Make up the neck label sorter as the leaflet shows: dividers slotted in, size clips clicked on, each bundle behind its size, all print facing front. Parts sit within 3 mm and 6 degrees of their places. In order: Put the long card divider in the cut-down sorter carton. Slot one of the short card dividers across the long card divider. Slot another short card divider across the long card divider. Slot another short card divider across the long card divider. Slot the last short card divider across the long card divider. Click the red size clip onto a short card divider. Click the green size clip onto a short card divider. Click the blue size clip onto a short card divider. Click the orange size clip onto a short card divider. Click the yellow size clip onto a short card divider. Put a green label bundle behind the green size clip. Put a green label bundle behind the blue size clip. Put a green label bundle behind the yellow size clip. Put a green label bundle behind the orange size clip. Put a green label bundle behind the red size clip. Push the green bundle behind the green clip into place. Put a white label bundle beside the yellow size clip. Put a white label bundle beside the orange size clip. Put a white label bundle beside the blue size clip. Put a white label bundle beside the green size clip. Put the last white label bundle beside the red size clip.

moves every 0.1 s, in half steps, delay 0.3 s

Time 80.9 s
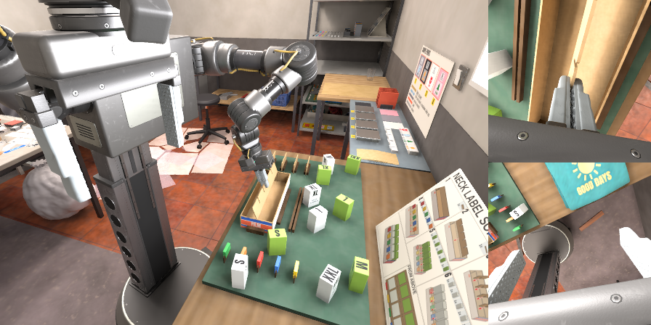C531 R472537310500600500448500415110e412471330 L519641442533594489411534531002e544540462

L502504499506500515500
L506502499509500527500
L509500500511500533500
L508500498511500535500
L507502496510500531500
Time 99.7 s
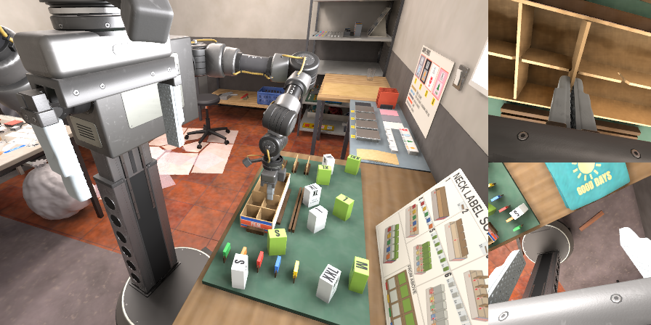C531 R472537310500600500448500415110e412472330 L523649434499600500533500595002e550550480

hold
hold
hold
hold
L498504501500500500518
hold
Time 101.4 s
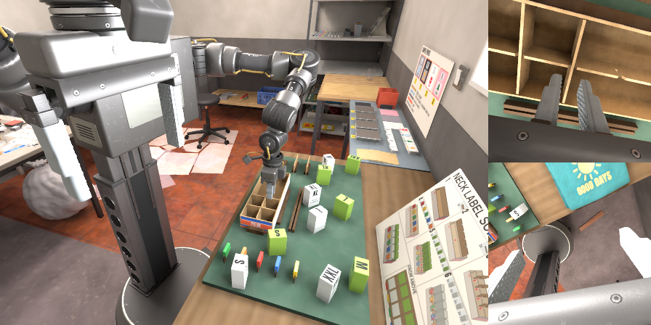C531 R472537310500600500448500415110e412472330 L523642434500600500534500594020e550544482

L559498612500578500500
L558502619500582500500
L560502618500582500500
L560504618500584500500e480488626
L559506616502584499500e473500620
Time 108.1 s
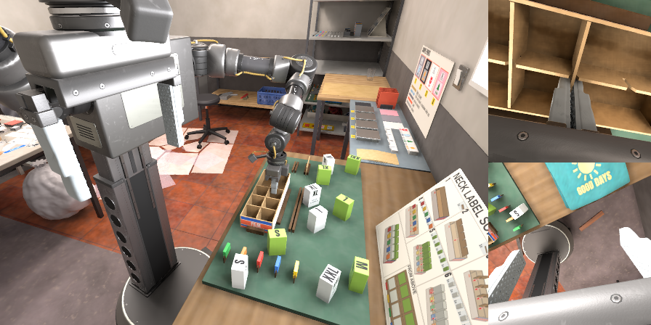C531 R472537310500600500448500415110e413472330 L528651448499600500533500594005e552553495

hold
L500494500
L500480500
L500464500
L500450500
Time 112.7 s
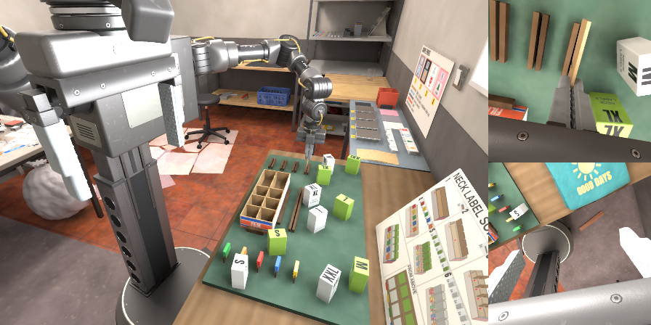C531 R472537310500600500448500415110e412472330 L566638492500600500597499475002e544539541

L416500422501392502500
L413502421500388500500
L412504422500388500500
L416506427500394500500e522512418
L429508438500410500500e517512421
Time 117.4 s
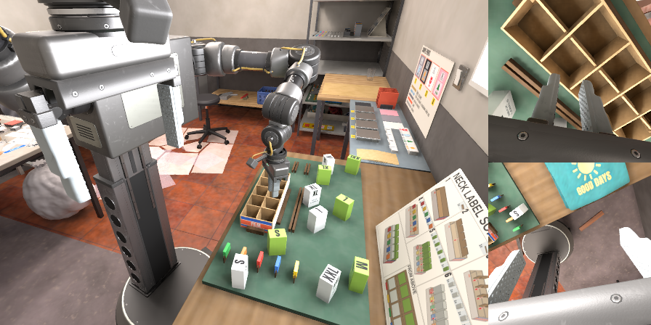C531 R472537310500600500448500415110e412472330 L522637420500600500462500593024e546542466

L467500368499432498500e424500391
Re501502502 L470502374499434498500e416510395
L472504391499444498500
L482506419497458499500
L488516452497476499500
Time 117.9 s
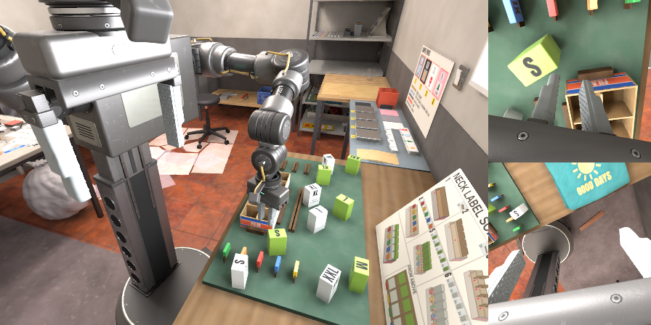C531 R472537310500600500447500415110e413472331 L514637387500600501417499556024e528543437

L498516479499488498500
L501516497
L501516502500500500500
L501516502
L500516500
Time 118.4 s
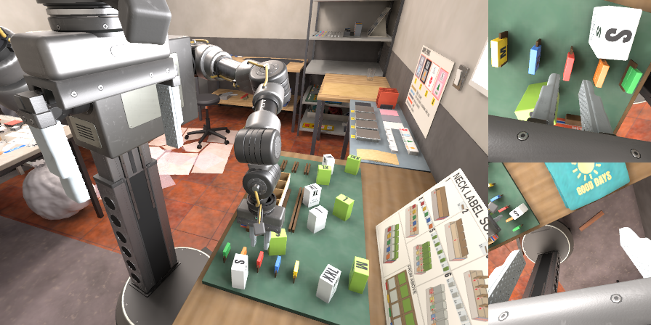C531 R472537310500600500448500415110e412472330 L510639372500600501405500532024e518547428

L500516500
L500516500
L501514502
L501510502
L500504500
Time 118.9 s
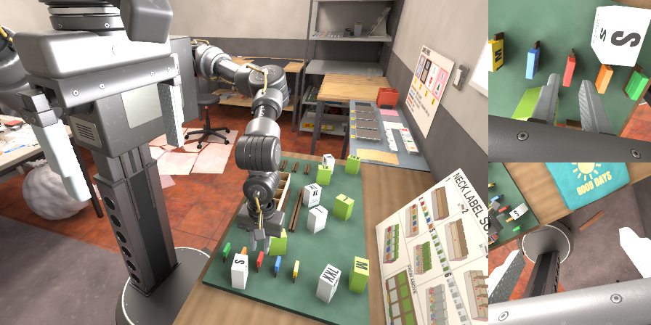C531 R472537310500600500448500415110e412472330 L510643373500600500405500533024e517550428

hold
hold
hold
L501512502
L501526502
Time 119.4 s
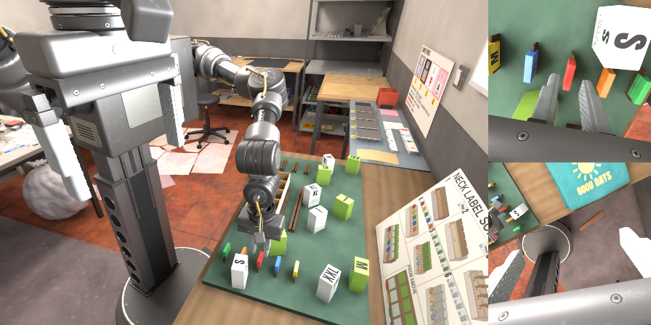C531 R472537310500600500448500415110e412472330 L510645373500600500405500533024e517551427

L501536502
L500536500
L500522500
hold
L500500500
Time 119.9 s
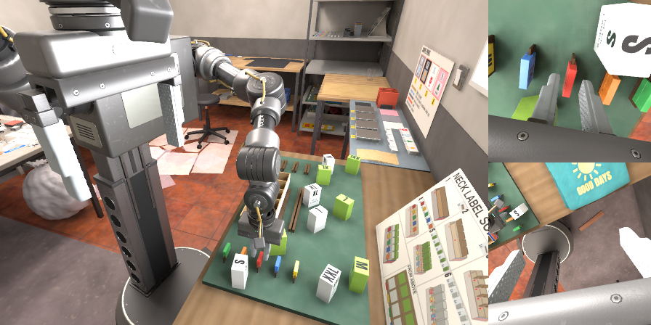C531 R472537310500600500448500415110e412472330 L511651373500600500405500533024e515555427

hold
hold
L500500500500500500476
hold
hold
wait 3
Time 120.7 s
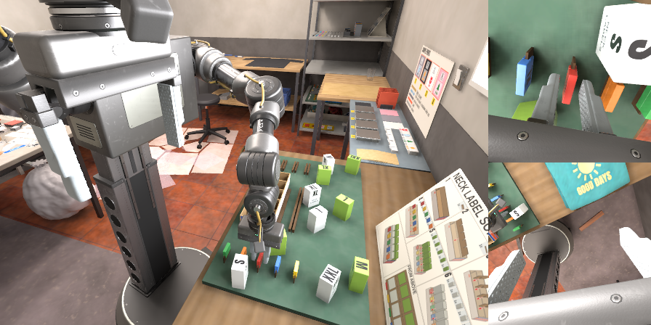C531 R472537310500600500448500415110e412472330 L510652373500600500405500533024e515556427

hold
hold
L500492500
L500478500
L500452500
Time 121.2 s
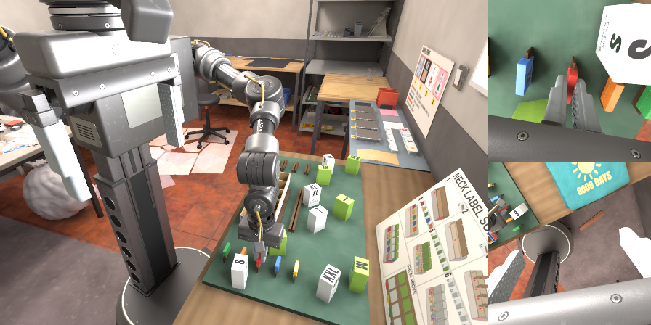C531 R472537310500600500448500415110e412472330 L510652373500600500405500533008e515556427

L500426500
L501414511e526438516
L502422526e534436525
L503448557e550442544
L508472593e568458568
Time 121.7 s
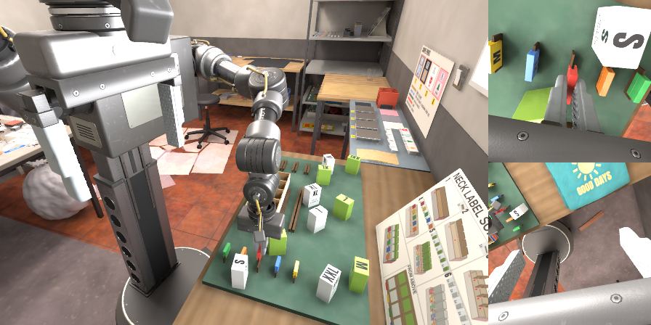C531 R472537310500600500448500415110e412472330 L511639373500600500405500533008e519547429

L510492621e578476588
L510498635
L510502639
L510500639
L508504640
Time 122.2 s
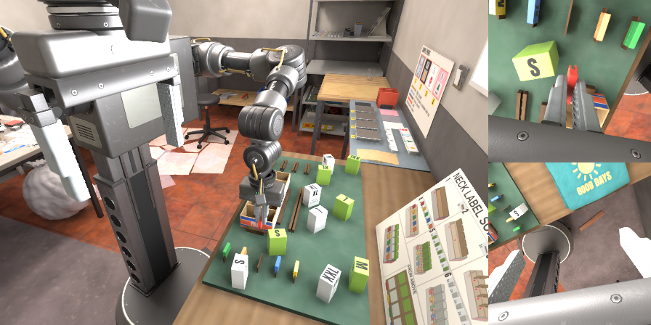C531 R472537310500600500448500415110e413472330 L512632395500600500405500533008e535538446

L508506640e548498608
L508510640
L508516640
L508522640
L510522639
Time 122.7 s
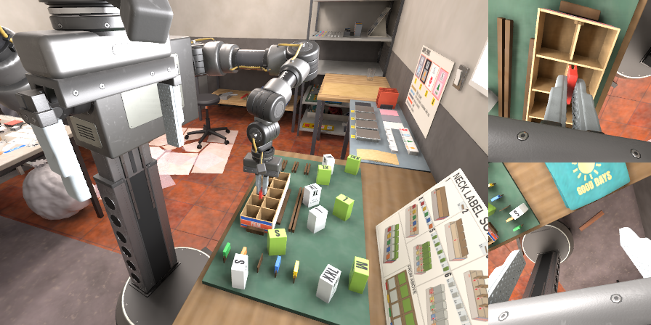C531 R472537310500600500448500415110e412471330 L515633429500600500405500533008e548538473

L509522638
L508522631e503518634
L508518609e495510616
L505512579
L504508546
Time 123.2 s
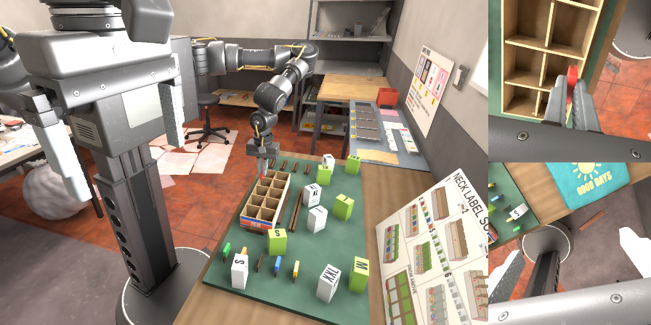C531 R472537310500600500448500415110e412472330 L517638463500600500406500533008e552543505

L500504518
hold
hold
hold
L500506500
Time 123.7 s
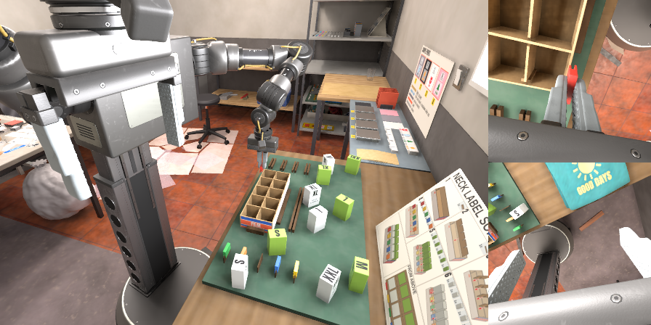C531 R472537310500600500448500415110e412472330 L518640474500600500406500533008e551544517

L501512502
L500514500
L502510499
L504506498499500498500
L504504498
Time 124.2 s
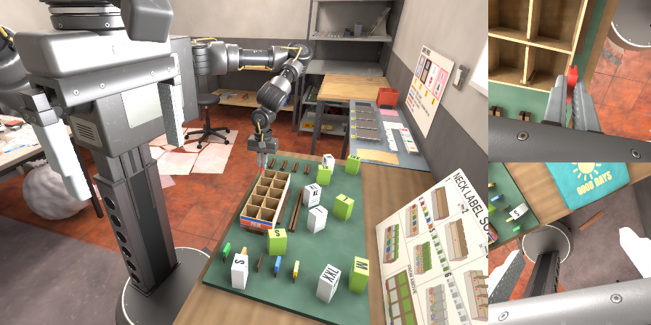C531 R472537310500600500448500415110e412472330 L518642474500600500405500533008e551546517

L502504499
L500506500
L500512500
L498518501
L498524501
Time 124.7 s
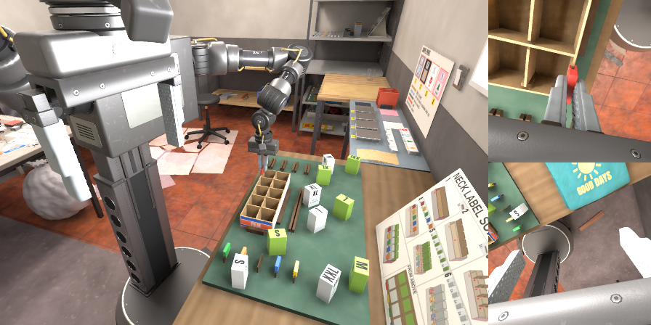C531 R472537310500600500448500415110e412472330 L518643474501600500406501533008e551547517

L498524501
L500520500
L500518500
L500504500
L500492500
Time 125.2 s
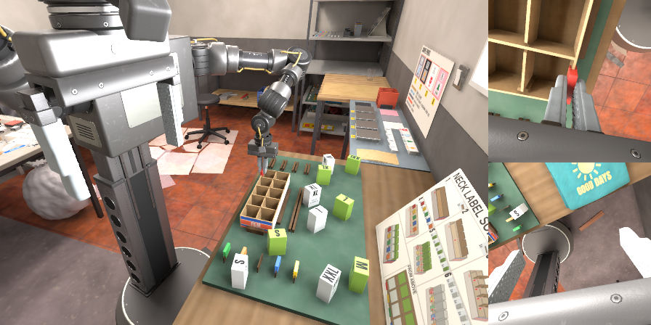C531 R471537310500600500448500415110e412471330 L518646474501600500405501533008e551550517

L500488500
hold
hold
hold
hold
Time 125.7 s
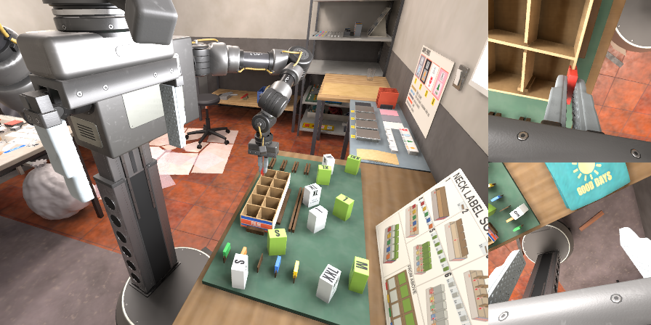C531 R472537310500600500448500415110e412472330 L518645474500600500406500533008e551549517

hold
L500506500498500501516
L500510500500500500500
L498510501
L500504500
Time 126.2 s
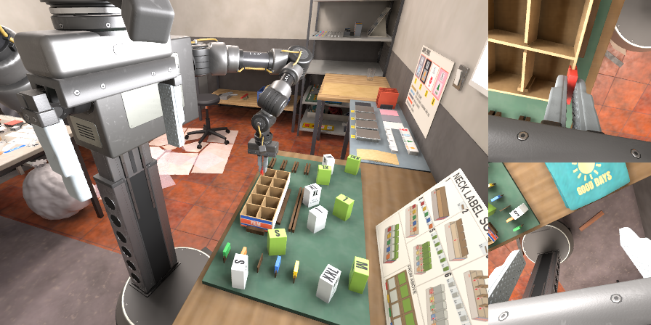C531 R472537310500600500448500415110e412472330 L518645474500600500405500533008e551549517

L500498500
L502494499
L500482500
L500472500
L499466498
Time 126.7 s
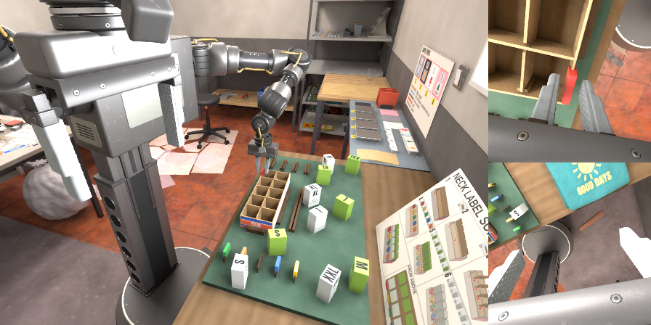C531 R472537310500600500448500415110e412472330 L518645474501600500405500533024e551549517

L497468495
L491478478
L484490456e509490436
L475498423e510492391
L466500396
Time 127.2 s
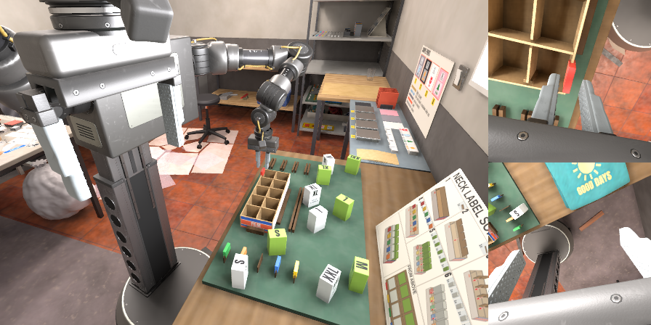C531 R472537310500600500448500415110e412472330 L518639473501600500405501533024e551544515

L459500379
L457500376
L457500376
L458500377498500501500e466498375
L459502379
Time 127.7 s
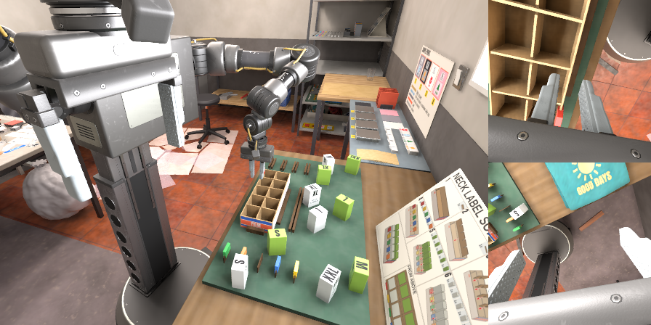C531 R472537310500600500448500415110e412472330 L510638448501600501405500533024e551544483

L459504375
L456510374
L458514377
L458518377e434512404
L458518377
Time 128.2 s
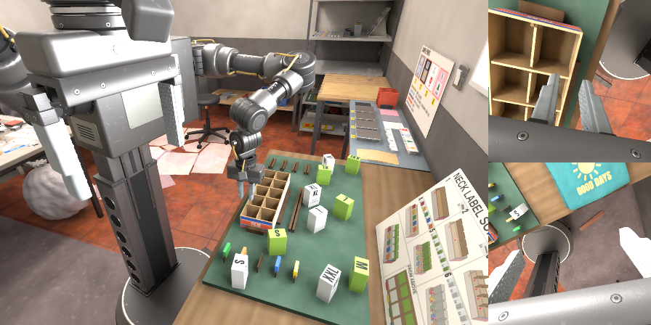C531 R472537310500600500448500415110e413472331 L499639417500600501405500533024e540545454

L461518383
L463516391
L472512417
L483508446
L494504476
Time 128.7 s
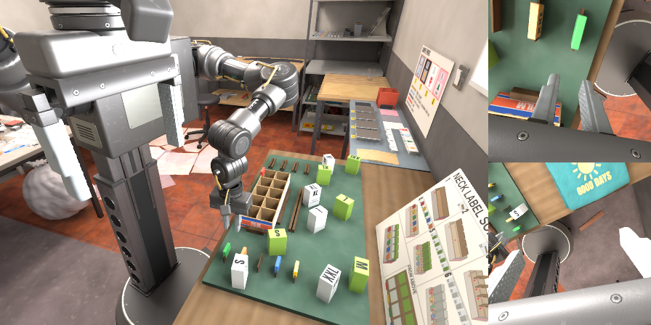C531 R472537310500600500448500415110e413472331 L489644388500600501405500533024e522549432

hold
hold
hold
hold
L502514499
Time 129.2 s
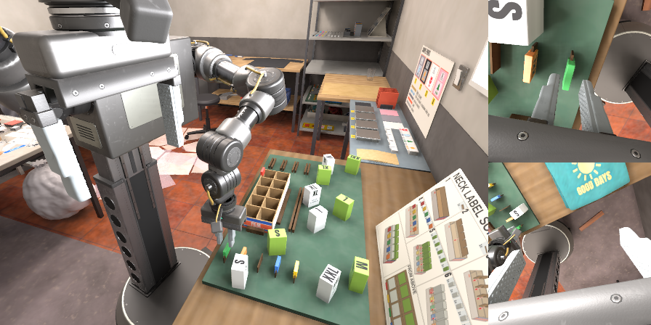C531 R472537310500600500448500415110e413472331 L487645381500600500405500533024e516550427

L502528499
L500538500
L501534502
L501522502
L500508500
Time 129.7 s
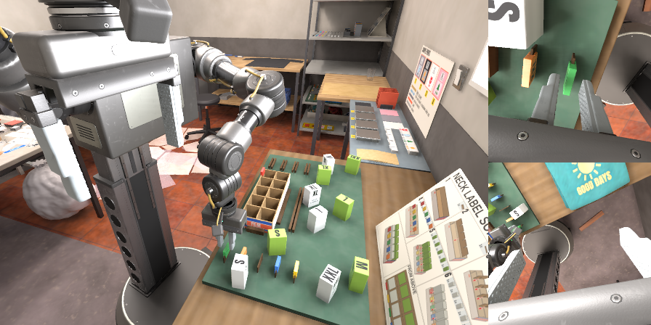C531 R472537310500600500448500415110e413472331 L487649381500600500405500533024e515554427

hold
hold
L500500500500500500476
hold
hold
hold
